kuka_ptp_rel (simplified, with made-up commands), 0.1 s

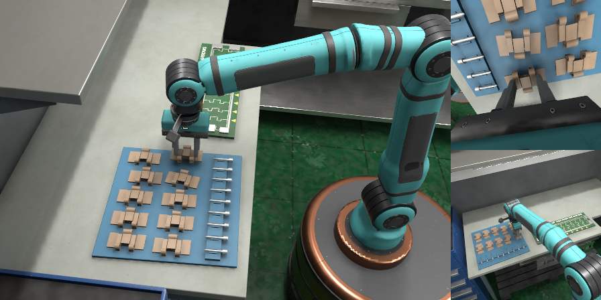R joints -3 4 98 0 77 99, 699 29 47, 0 -1 -100, 99 -11 0, 40. Camera 684 813 896, -7 -68 -73, -100 6 5

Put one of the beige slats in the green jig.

PTP_REL {A1 1.72, A2 -0.78, A3 0.64, A4 0.05, A5 0.64, A6 -1.27}
GRIP(30.1)
